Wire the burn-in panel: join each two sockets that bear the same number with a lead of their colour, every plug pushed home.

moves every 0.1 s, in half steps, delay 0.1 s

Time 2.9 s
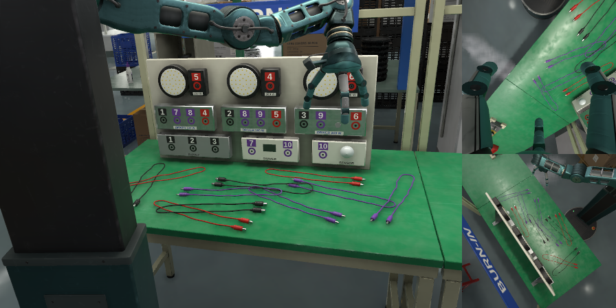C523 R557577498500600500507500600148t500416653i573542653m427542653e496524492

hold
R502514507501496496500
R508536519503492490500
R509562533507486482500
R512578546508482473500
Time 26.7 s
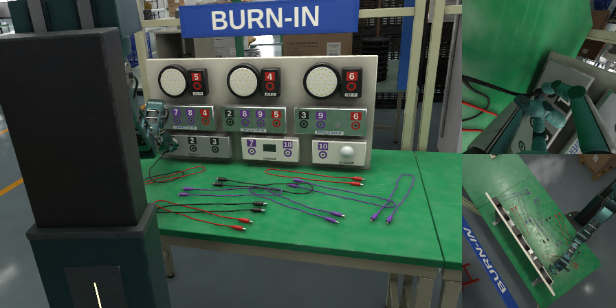C523 R420653634509571570533432565023t500530606i512507649m487507650e421608540

R502500510
R502500510
R502500507
R502498507
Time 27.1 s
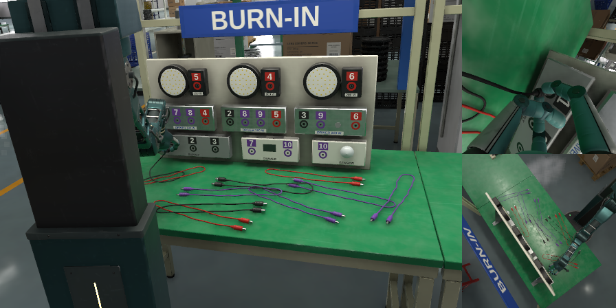C523 R420653636509571570533432565022t500530606i512507649m487507649e421607541

hold
hold
R501500506
hold
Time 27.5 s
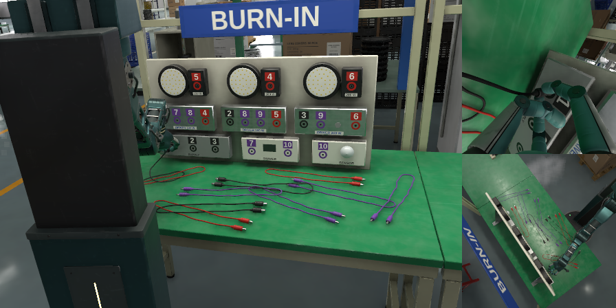C523 R420653636509571570533432565022t500530606i512507649m487507649e421607542

hold
hold
R501498508499500502500
R504498511496500502500
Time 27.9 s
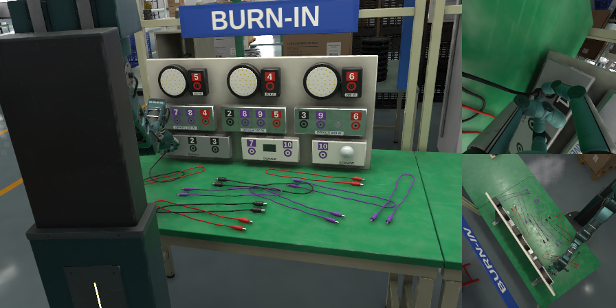C523 R420653636508571569533432566022t500530606i512507649m487507649e421606542

R505498517
R505498522
R507500523
R507498526
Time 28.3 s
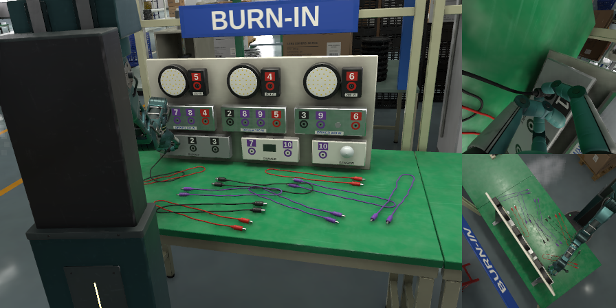C523 R421653637508573568533434567022t500530606i512507649m487507649e421603545

R509500530
R509500533
R508498532503500500500
hold
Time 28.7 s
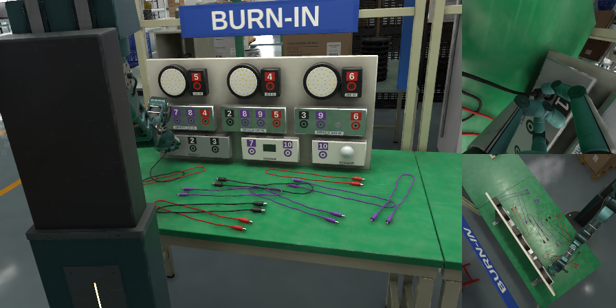C523 R421653638508574567533434568022t500530606i511507648m487508648e422602546

R509498530
hold
hold
R507498521
R503500512
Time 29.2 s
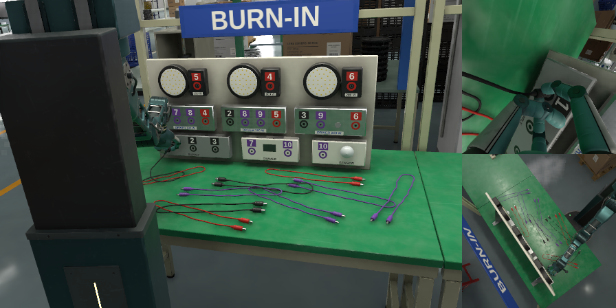C523 R421653638508574567533435568022t500530606i511506648m487508648e422602546

R501500506
R500500500
R498500499
R498500499
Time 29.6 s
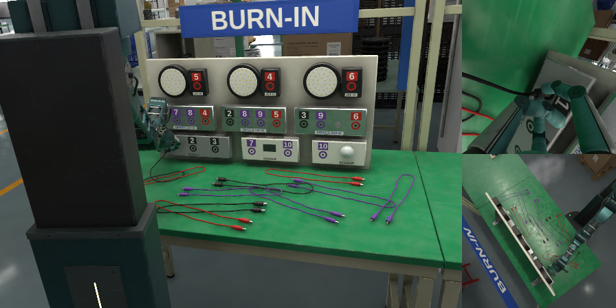C523 R421653638508573568533433567022t500530606i511507648m487508649e421604544

hold
hold
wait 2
R498502499
hold
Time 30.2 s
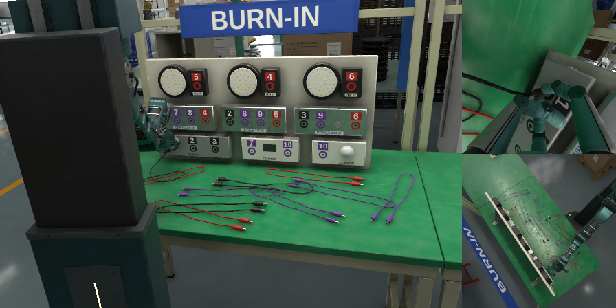C523 R421653638508572568533433567022t500530606i511507648m487508649e421604544

hold
Ri496498495m504498496
Ri511506498m490506498
Rm489506497
Ri511506497m489506497
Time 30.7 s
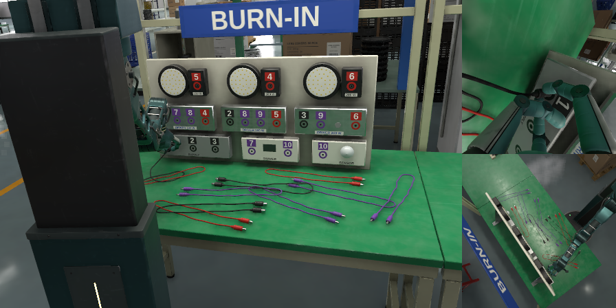C523 R420653637508573568533433567029t500530606i516509646m483510647e421604544

Ri509505502m493504502
Ri503502505m499501505
Ri498499504m504498504
Ri497498504m504498504
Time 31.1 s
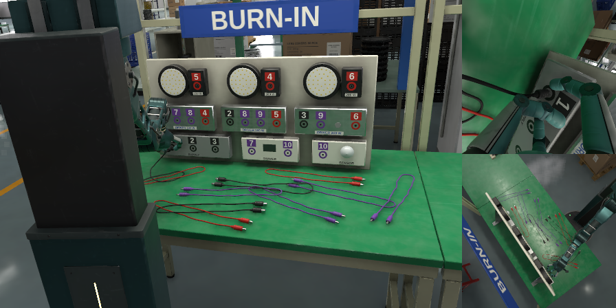C523 R420653637508573568533433567043t500530606i525515649m474515649e421604544

hold
hold
hold
hold
hold
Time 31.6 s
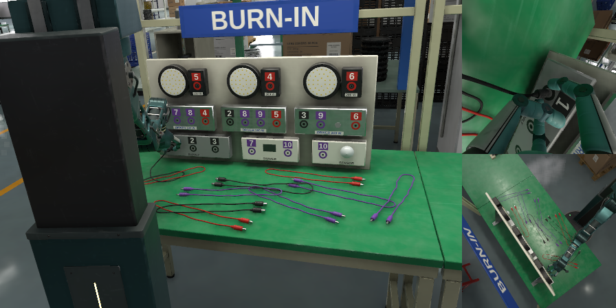C523 R420653637508573568533433567038t500530606i522513652m478513652e421604544

hold
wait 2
R499500492
R497502485503500500500
R495504478504500498500
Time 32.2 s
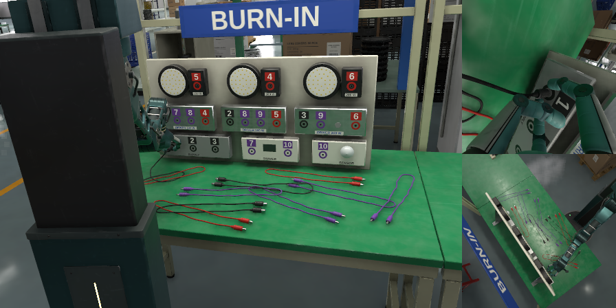C523 R420653637508572568533433567038t500530606i522513652m478513652e421605543

R495502478504498498500
R493502479504498498500
R495502481
R497502488503500500500
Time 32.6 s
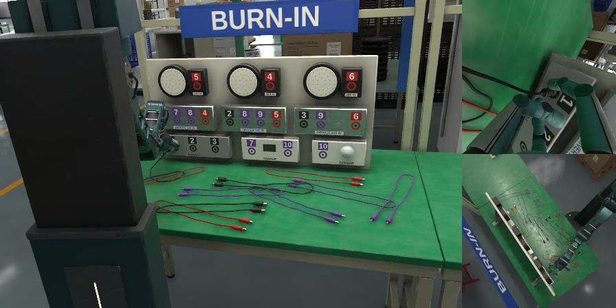C523 R419654632508570571532431565038t500530606i522513652m478513652e420611537

hold
hold
hold
hold
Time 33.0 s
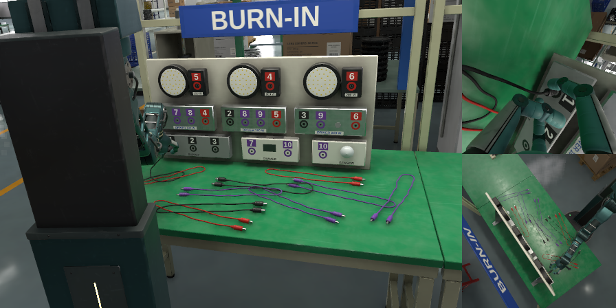C523 R419654631508569572532430564038t500530606i522513652m478513652e420612536

Ri491495500m508495500
Ri482489493m519489492
Ri479488490m521488489
Ri480488487m521488487
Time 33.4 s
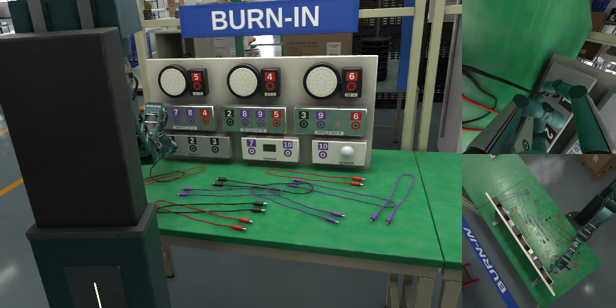C523 R419654631508569571532430564020t500530606i511506649m490506649e420612536

Ri484491490m517490489
Ri481489485m519489485
Ri481489484
hold
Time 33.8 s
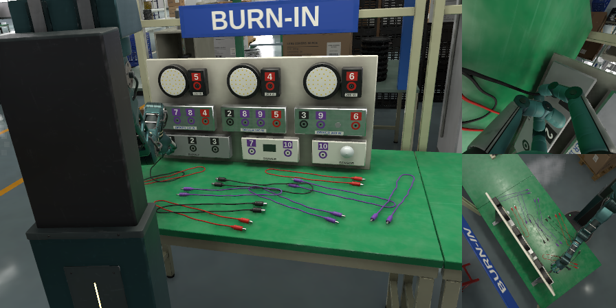C523 R419654631508569571532430564014t500530606i507504647m493504647e420612536

Ri482490485
Ri483490486
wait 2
R500498503
R502498507
R504498514
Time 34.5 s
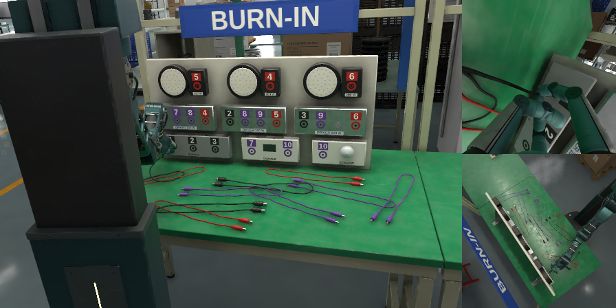C523 R419654631508570571532430564014t500530606i506504646m493504646e420612536

R508498522
R509498527
R511498534
R513496538t500500499
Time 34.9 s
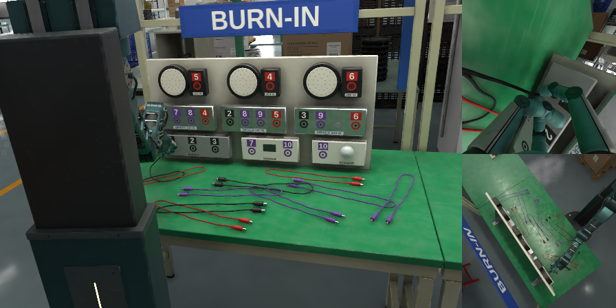C523 R419654632508570571532431565013t500530606i506504646m493504646e420610538

R513494541
Rt500500501
Rt500500501
hold
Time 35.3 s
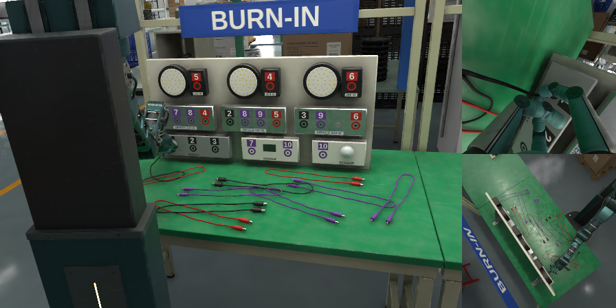C523 R419654633508571570532431565013t500530606i506504644m493504645e421609539

R508498532
R505498522
R502496510
R502496501
R499496494
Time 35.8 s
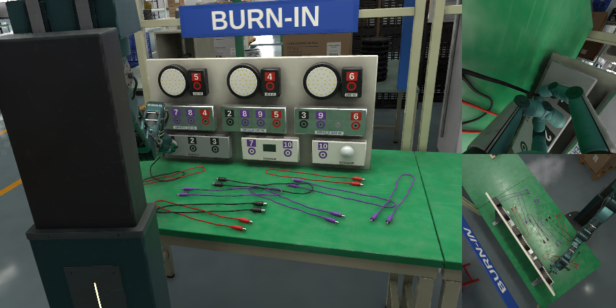C523 R419654633508570571532431565013t500530607i506504645m493504645e421610538

R499496494t500500499
hold
Ri482490486
Rt500500501i482490485
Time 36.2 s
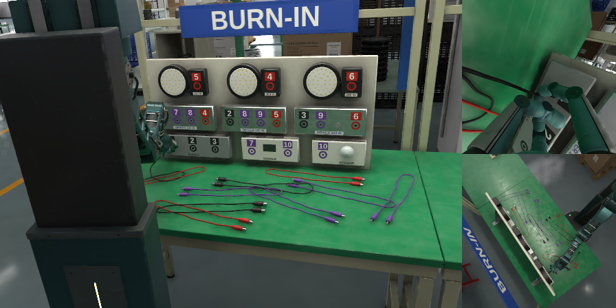C523 R419654632508569572532430564014t500530606i506504646m493504646e421611537

Ri500500499m501499499
Ri511506499m489506499
hold
Ri515508502m488507499
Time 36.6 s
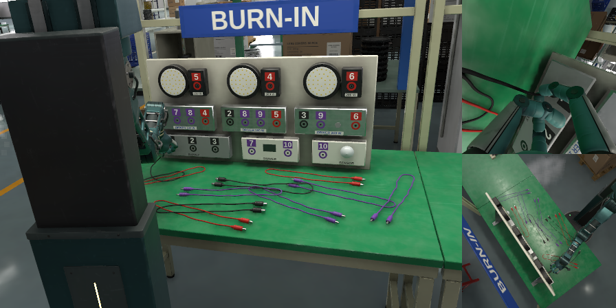C523 R419654632508569571532430564018t500530607i509505646m490506646e421611537

Ri510506506m489506505
Ri506503506m494504506
Rt500500499m498501505
Ri499499502m501499503
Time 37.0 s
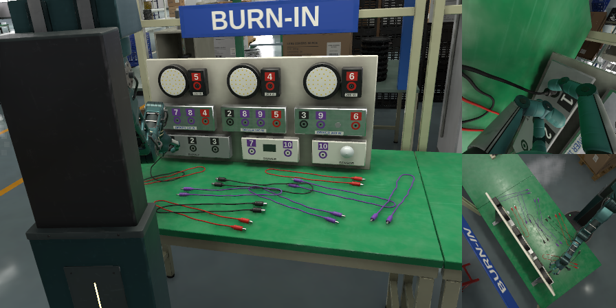C523 R419653632508569572532430564039t500530607i523513650m477513649e420611537

hold
Rt500500501
hold
hold
R498482480503500500500
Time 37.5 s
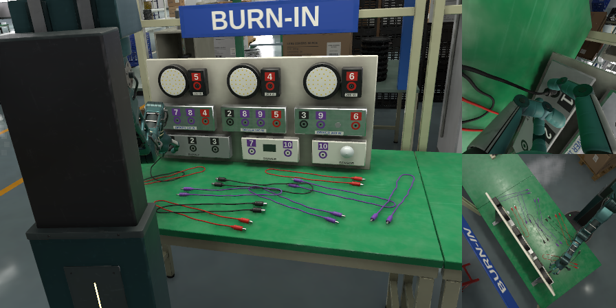C523 R419654632508569571532430564038t500530607i522513652m478513652e420611537

R494464457507500498500
R487460436511500496500
R483466425511500496500
R482478429510500498500
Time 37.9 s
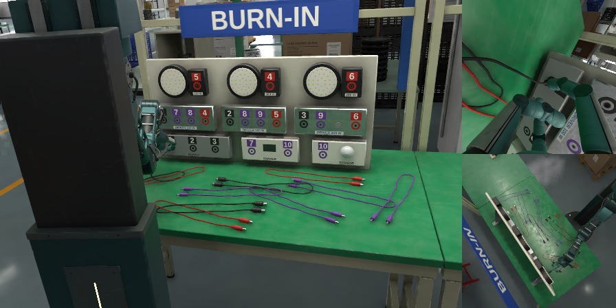C523 R418647622509565575530426560038t500530607i522513652m478513652e420617529

R487488443
R492496468503500500500
hold
hold
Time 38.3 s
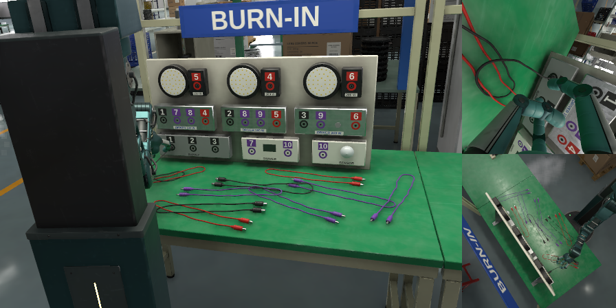C523 R415644612510562578530424557038t500530607i522513652m478513652e419623518

hold
R500498500
R500488500e499490502
R500474500e499474502
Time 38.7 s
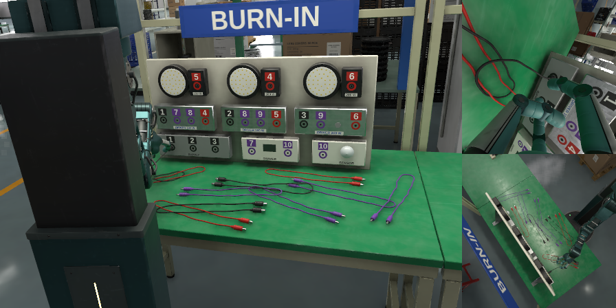C523 R415643612510562578530424557038t500530607i522513652m478513652e419622518

R500458500e499460502
R500450500e500454503
R500448500e499454504
R500454500e499456502
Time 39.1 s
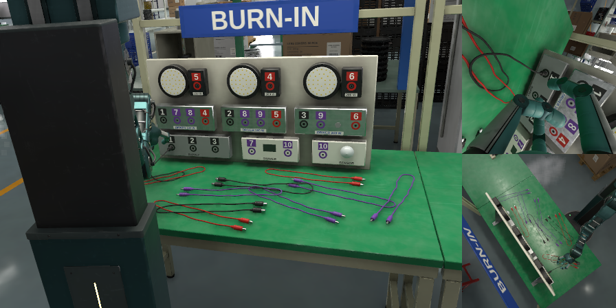C523 R415635612510562578530424557038t500530607i522513652m478513652e418616518

R500468500e500460497
Re499474494
hold
hold
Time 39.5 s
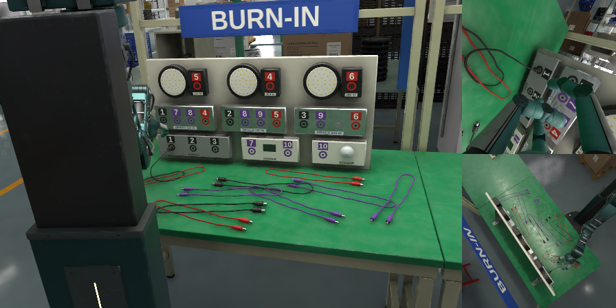C523 R415629612510562578530424557038t500530607i522513652m478513652e419608518

hold
hold
R492508478498486499500
R481522454497468497500
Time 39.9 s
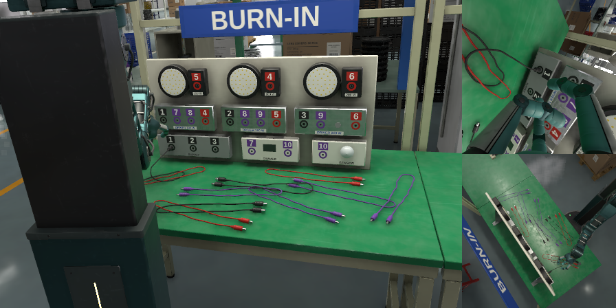C523 R415629612509562578529424558038t500530607i522513652m478513652e419608518

R474534430497454497500
R467538420497444497500
R465542413495438496500
R464544414494438495500
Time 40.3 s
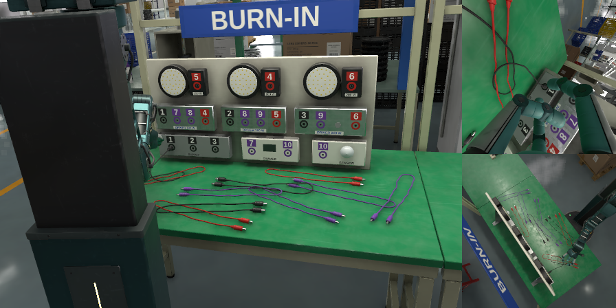C523 R408637597483564575505425566038t500530607i522513652m478513652e420612506

R464544417497438495500
R464544417497438495500
R462542416498438493500
R461542418498438493500
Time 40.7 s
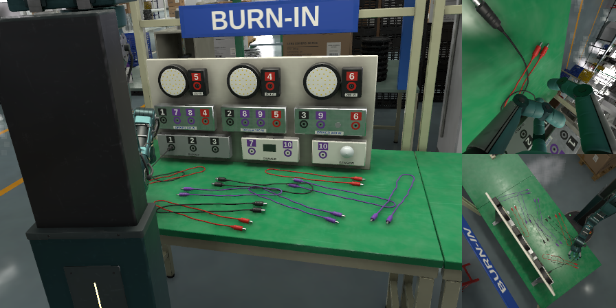C523 R400646578455568558472427563038t500530607i522513652m478513652e421615494

R462542423499438494500
R465540428499438494500
R471530443501438496500
R478520460501438496500
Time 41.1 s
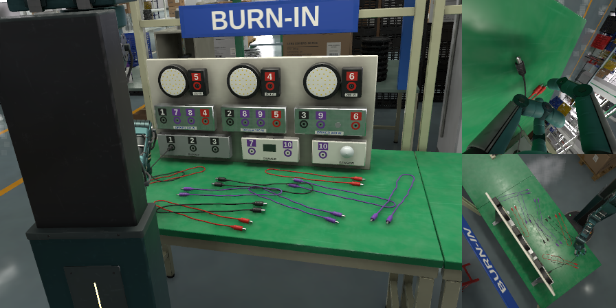C523 R391655560435570530442429540038t500530607i522513652m478513652e421615485

R488512477503438497500
R493504492503436497500
R501496506504438498500
R504492514503438500500
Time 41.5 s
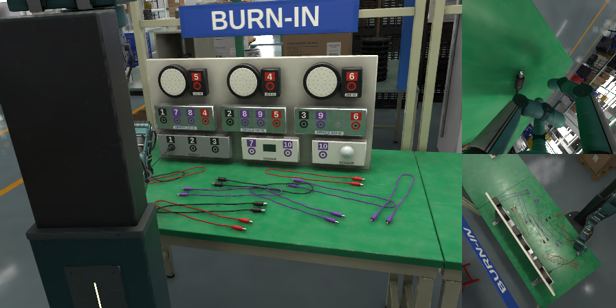C523 R389657557430571500429430508038t500530607i522513652m478513652e420615493

R505488517502438501500
R505488519502438501500
R505488519503438500500
R502488520503438500500
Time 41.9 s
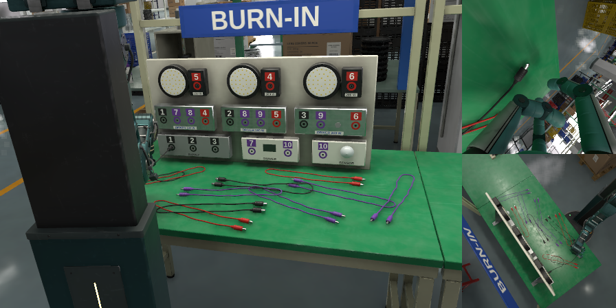C523 R390654560436571469433430475038t500530607i522513652m478513652e419611508

R501488518502438501500
R502488517503438503500
R500488516503438503500
R500488516502438501500
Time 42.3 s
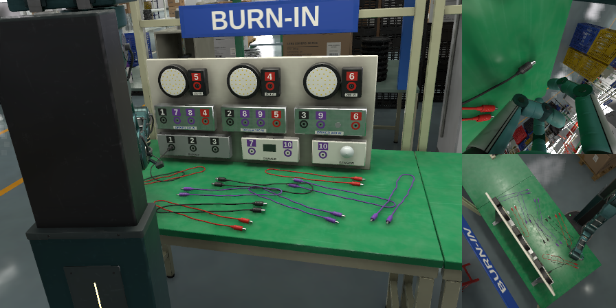C523 R391652563455571445453429448038t500530607i522513652m478513652e416607520

R499488514502438501500
R499490514502440501500
R497498513500444503500
R498506512500450503500
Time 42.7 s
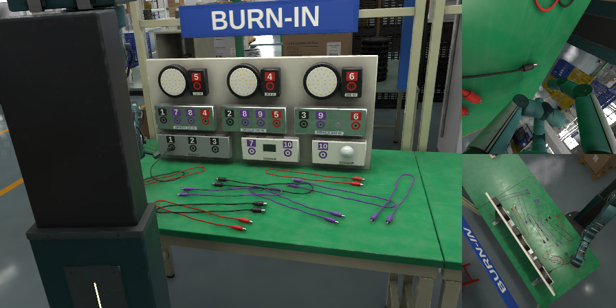C523 R391650565482570431480429432038t500530607i522513652m478513652e411601529

R499522507502462501500
R500532503502476501500
R500530500
R500520500
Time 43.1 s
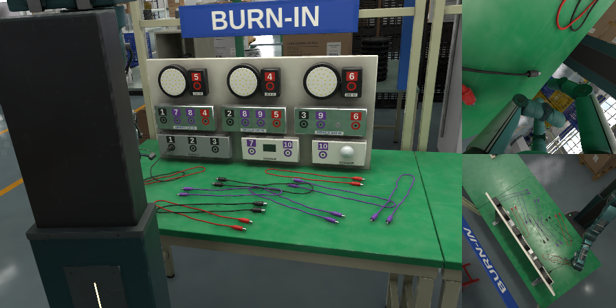C523 R392656566495570429495429430038t500530607i522513652m478513652e409599531

R500510500
hold
R500500500500500500500
R500500500
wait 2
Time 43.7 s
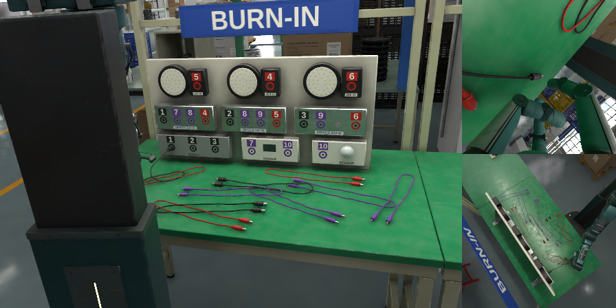C523 R392657566495571429495429430038t500530607i522513652m478513652e409599531

R499512494500494500500
R498524486500488500500
R498534480500484500500
R497538482500486500500
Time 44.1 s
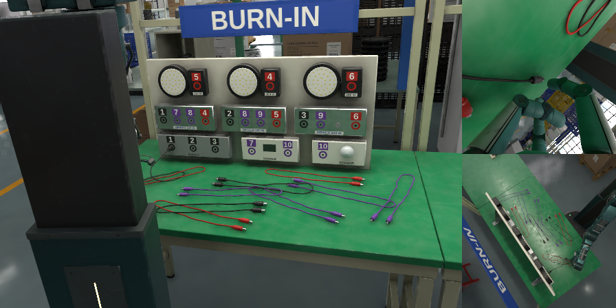C523 R392660565499570429499429430038t500530607i522513652m478513652e409600530

R497534488500492500500
R499528494500496500500
R501520498
R502512501
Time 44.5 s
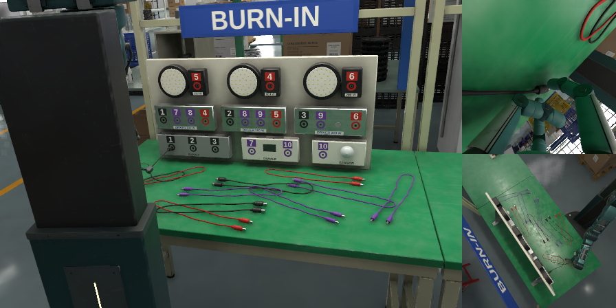C523 R391667562503570429503429430038t500530607i522513652m478513652e408600529

hold
hold
hold
Ri486492499m514492499
Ri478487488m522487488
